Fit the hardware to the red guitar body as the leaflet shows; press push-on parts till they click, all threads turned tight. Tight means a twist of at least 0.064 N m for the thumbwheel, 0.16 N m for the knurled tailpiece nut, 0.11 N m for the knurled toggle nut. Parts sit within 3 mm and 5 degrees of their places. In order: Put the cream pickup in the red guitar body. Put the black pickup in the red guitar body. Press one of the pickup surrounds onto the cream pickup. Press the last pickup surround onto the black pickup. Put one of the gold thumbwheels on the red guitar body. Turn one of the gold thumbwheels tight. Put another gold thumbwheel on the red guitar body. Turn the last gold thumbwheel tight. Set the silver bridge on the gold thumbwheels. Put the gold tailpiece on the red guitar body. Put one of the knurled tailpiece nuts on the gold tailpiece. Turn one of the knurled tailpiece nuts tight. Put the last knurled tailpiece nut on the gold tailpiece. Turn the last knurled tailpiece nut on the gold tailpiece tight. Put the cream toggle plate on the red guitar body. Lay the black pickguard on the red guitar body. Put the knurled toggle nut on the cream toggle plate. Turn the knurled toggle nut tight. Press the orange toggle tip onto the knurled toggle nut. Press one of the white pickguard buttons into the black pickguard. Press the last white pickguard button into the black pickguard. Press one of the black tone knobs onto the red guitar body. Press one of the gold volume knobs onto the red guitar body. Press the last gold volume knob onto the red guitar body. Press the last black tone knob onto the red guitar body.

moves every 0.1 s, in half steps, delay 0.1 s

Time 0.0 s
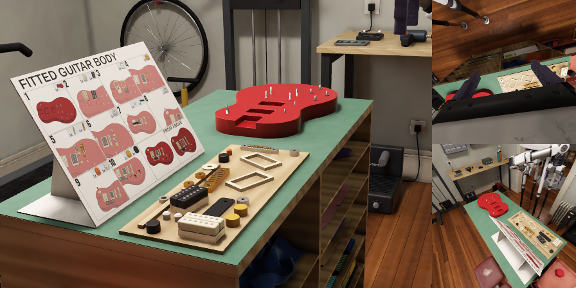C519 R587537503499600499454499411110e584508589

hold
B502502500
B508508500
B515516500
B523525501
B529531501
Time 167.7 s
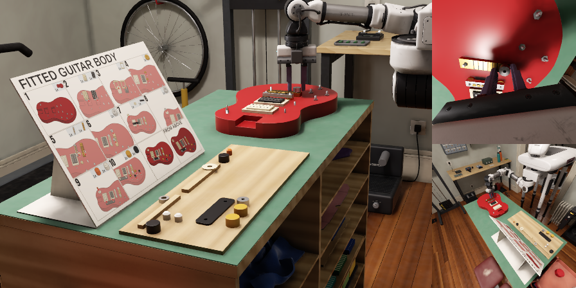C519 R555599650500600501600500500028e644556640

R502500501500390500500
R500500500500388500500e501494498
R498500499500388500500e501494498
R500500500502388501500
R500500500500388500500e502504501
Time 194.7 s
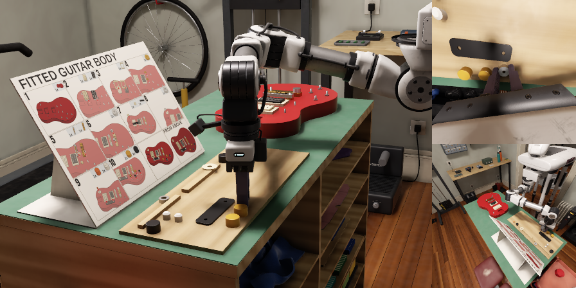C519 R510611483499600500511500599020e527554572

R504462521500484500500
R508454549500472500500
R510458576500462500500
R514464597500456500500e527502591
R516472605501452498500
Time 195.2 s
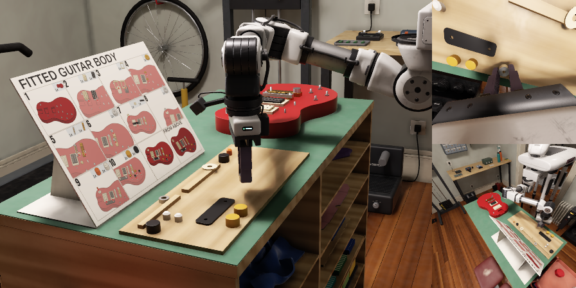C519 R512601498498600499484500599020e532551587

R516478608501452498500
R516480608501452498500
R516484608501452498500
R516486608501450498500e560506590
R515488610500450500500e571498587
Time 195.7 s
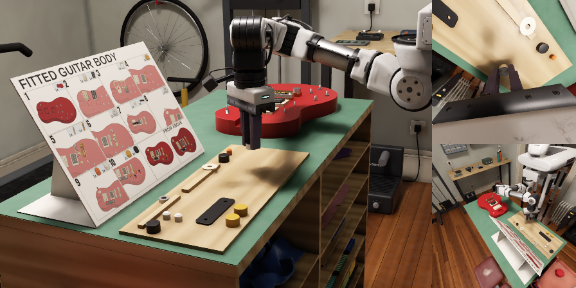C519 R516597524499600500447500585020e541554607

R515488610500452500500e580490584
R518490609501452498500e584492577
R516492608501452498500e590490571
R515492610500452500500e591498562
R515492610500452500500e596500558
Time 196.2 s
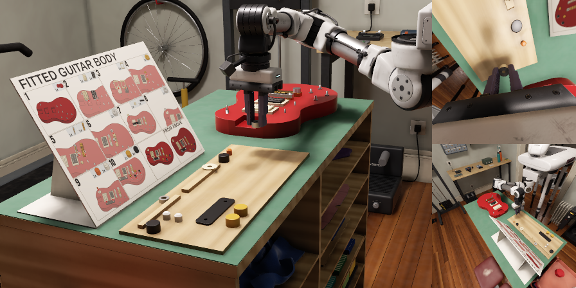C519 R521594553499600500415500553020e563553629

R517494611502450501500e593502547
R517496611503450499500e596498542
R516496608501452498500e594496534
R516496608500452500500e596486523
R515496610500450500500e588500521
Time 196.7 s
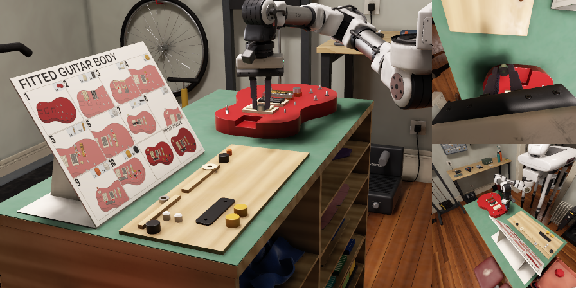C519 R526592585499600500400499507020e594553642

R515498610502450501500e583496513
R515500610502452501500e575504511
R517498611502452501500e571494503
R516500608501450498500e562500502
R516500608501450498500e558490497
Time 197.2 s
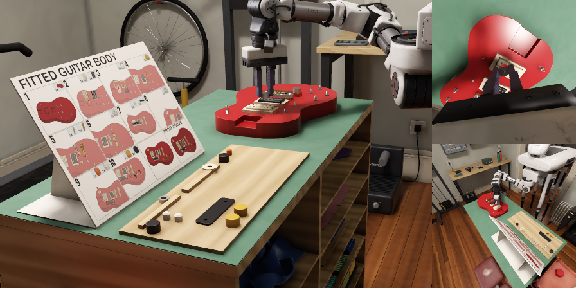C519 R530592611499600500406499467020e611553645

R515502610500452500500e547504500
R515502610502452501500e539498498
R515506610502450501500e533496496
R516506608502450501500e524504498
R516508601502454501500
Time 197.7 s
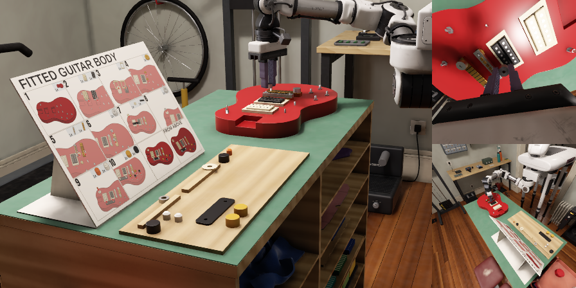C519 R534593640499600500429499429020e623552644

R513510590503460499500
R510512569503468499500
R505512545501478498500
R502508520500488500500
R500504504
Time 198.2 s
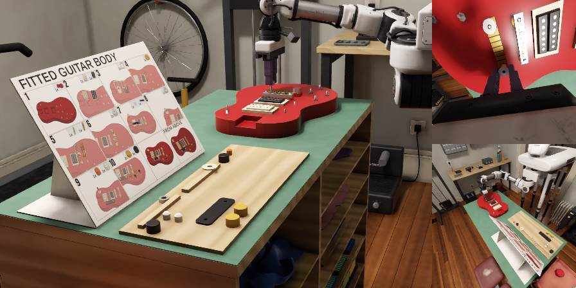C519 R537595659499600500453500412020e625558645

R500500500
hold
hold
R498504499
R498506499
R498508499
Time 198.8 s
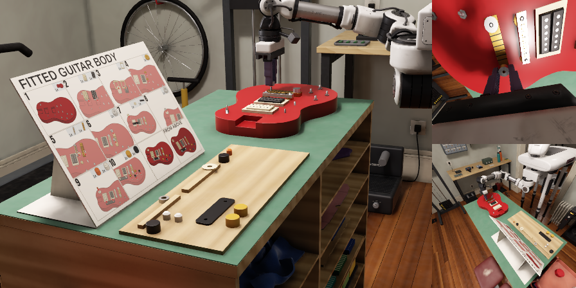C519 R537596659499600501453500412020e625558645

R500506500
R500506500
R500506500
hold
hold
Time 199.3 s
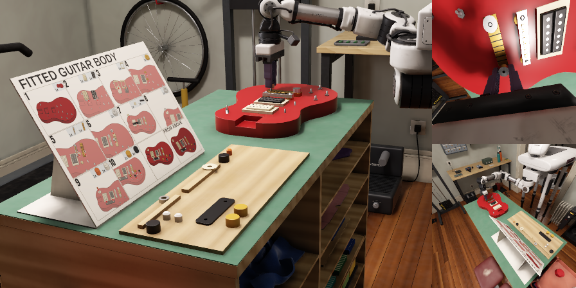C519 R537597659499600501453500412020e625559645

hold
R500504500
R500506500
R500508500
R498506499
hold
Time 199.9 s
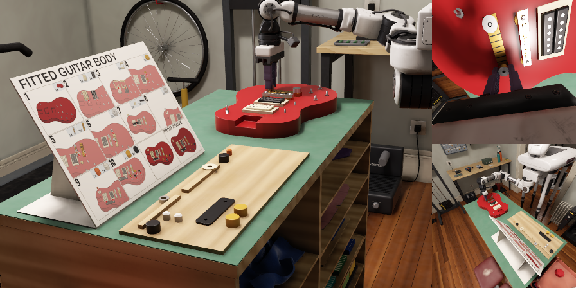C519 R537599659499600500453500412020e625559645

hold
R500504500500544500500
R500504500500586500500
R498504499500604500500
R498504499500606500500
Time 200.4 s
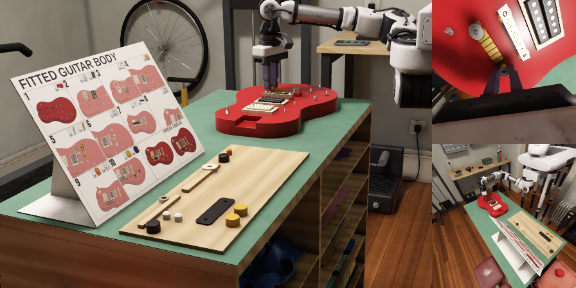C519 R537599659499600501423500436020e625558645

R498504499500608500500
R498504499500608500500
R498504499500606500500
R498504499500606500500
R498504499500606500500
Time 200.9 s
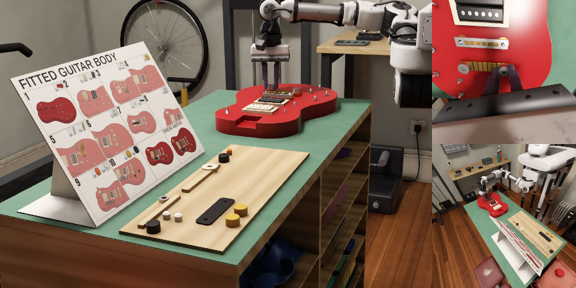C519 R537599659499600501404499527020e626553644

R497504501500608500500
R497504501500608500500
R497504501500606500500
R497504501500606500500e498496499
R497504501500608500500
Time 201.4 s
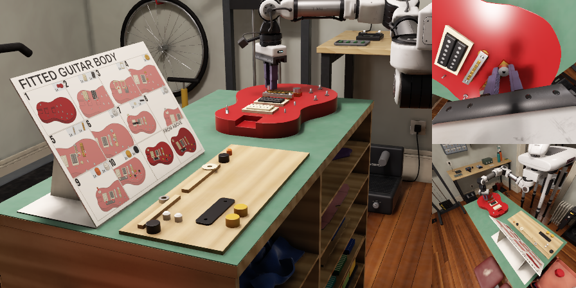C519 R537599659500600501477499597020e626546641

R497504501500608500500e499504502
R497504501500606500500e501508503
R496502502500606500500
R496502502500608500500e500500500
R496502502502608501500e501508503
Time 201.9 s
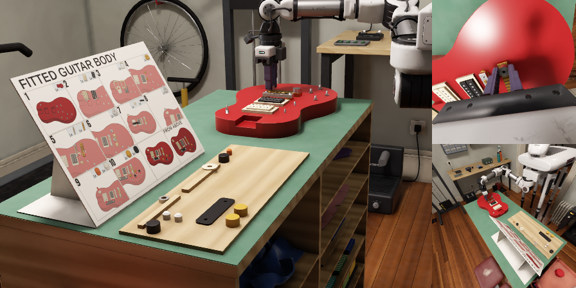C519 R537599659500600500560500580020e626546641

R498502503502606501500
R498502503502606501500e501506503
R498502503502608501500
R498502503500608500500e499492497
R498502503500608500500e500504500
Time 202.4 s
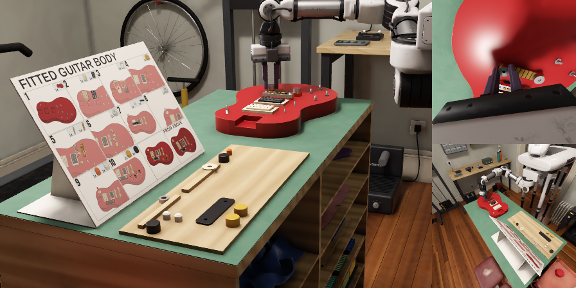C519 R537599659500600500599501487020e626546641

R499502502502608501500e502506501
R499502502502608501500
R499502502500606500500e502502501
R501502503500602500500e501508503
R501502503500584500500
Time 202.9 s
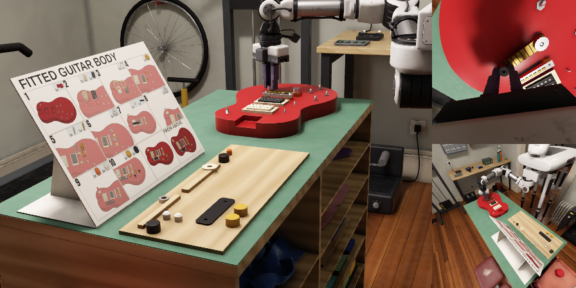C519 R537599659499600501553501415020e626546641

R501502503500562500510
R499502502500534500508
hold
hold
hold
